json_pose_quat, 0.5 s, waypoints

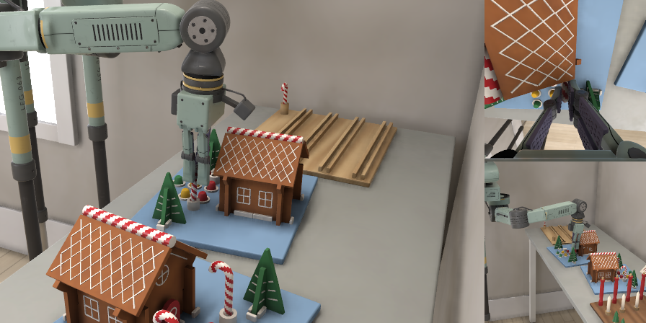R 626 -270 85, -6 2 -100, 10 -99 -3, 9. Base. Camera 1005 -1017 474, -34 85 -40, 92 39 3
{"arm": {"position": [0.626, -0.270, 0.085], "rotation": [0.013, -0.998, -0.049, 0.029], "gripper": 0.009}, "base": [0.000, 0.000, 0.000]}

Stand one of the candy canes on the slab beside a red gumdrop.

{"arm": {"position": [0.627, -0.271, 0.083], "rotation": [0.014, -0.998, -0.049, 0.038], "gripper": 0.019}}
